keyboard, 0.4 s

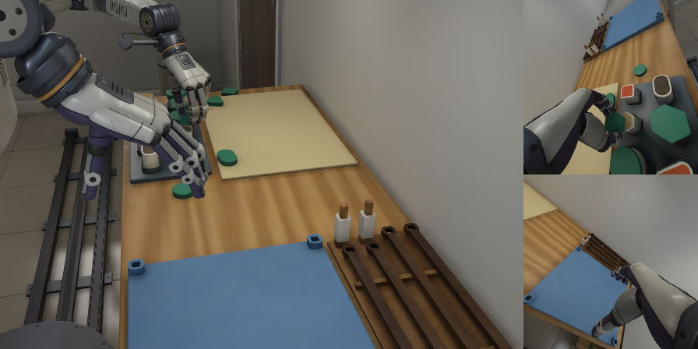R -136 309 499, 0 100 0, 98 0 21, 96, tips 15 -12 123, 21 106 124, 4 106 125, -13 107 122, -28 104 102. L -170 493 1097, 1 100 1, -67 0 74, 37, tips 15 -21 124, 23 -73 125, 6 -73 125, -10 -42 56, -22 -42 51. Base. Camera 582, 0 51 86, 100 1 0

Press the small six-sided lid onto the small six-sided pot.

L> a9 f8 s6 x15
